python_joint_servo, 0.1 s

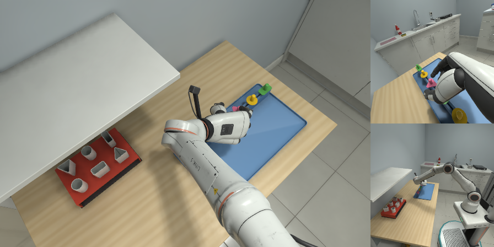R joints 29 46 80 137 -79 25, 571 -552 137, 28 -69 -66, -93 -37 -1, 30, tips 21 31 177, 22 103 178, 9 62 105, -14 57 94, -31 55 84. Torso joints 504. Base. Camera 464 -120 839, 26 -37 -89, -84 -55 -2
arm.servo_j([0.509, 0.809, 1.399, 2.383, -1.383, 0.433])
arm.gripper.move(0.030)
arm.move_thumb(0.021, 0.031, 0.177)
arm.move_index(0.022, 0.103, 0.178)
arm.move_middle(0.009, 0.062, 0.105)
arm.move_ring(-0.014, 0.057, 0.094)
arm.move_little(-0.031, 0.055, 0.084)
torso.move(0.504)
base.move(0.000, 0.000, 0.000)

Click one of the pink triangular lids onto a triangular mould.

arm.servo_j([0.546, 0.889, 1.266, 2.480, -1.492, 0.437])
arm.move_thumb(0.022, 0.031, 0.177)
arm.move_index(0.022, 0.102, 0.178)
arm.move_little(-0.031, 0.056, 0.084)
